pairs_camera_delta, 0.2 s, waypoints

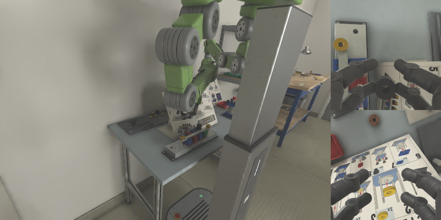R 330 -277 1341, -4 92 40, -94 10 -32, 42, tips 19 -29 147, 18 29 147, -18 28 147, -18 -28 147. L 94 24 881, -47 82 33, -55 -56 62, 20, tips 19 18 147, 18 -18 147, -18 -20 147, -18 20 147. Base. Camera 551, 4 -92 -40

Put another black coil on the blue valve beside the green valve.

R: position x=+1 y=+0 z=+0 rotation rx=-0.1 ry=+0.0 rz=+0.0 grip=-1 thumb thumb_x=+0 thumb_y=+0 thumb_z=+0 index index_x=+0 index_y=+0 index_z=+0 middle middle_x=+0 middle_y=+0 middle_z=+0 ring ring_x=+0 ring_y=+0 ring_z=+0 | L: position x=+46 y=+23 z=+15 rotation rx=-7.4 ry=-0.1 rz=-8.2 thumb thumb_x=+0 thumb_y=+0 thumb_z=+0 index index_x=+0 index_y=+0 index_z=+1 middle middle_x=+0 middle_y=+12 middle_z=-4 ring ring_x=+0 ring_y=-11 ring_z=-3 | base forward=+0 left=+0 turn_left=+0.0
